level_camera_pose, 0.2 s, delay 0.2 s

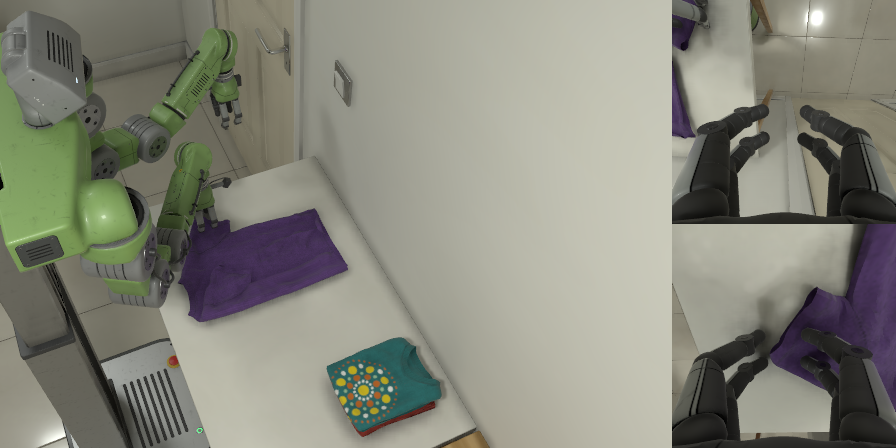R -296 1641 1260, 0 100 0, 43 0 -90, 39, tips 18 -28 147, 18 27 147, -18 27 147, -18 -28 146. L -240 1476 1500, 0 100 0, -43 0 90, 34, tips 18 25 147, 18 -25 146, -18 -25 147, -18 25 147. Base. Camera 1658, 4 79 61, 100 -5 0
R426910565500600500543500410039t500500500i500500500m500500500r500500500 L440869625500600500457500590034t500500500i500500500m500500500r500500500 B500500500

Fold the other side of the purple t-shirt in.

R426910565500600500543500410029t500505500i500495500m500495500r500505500
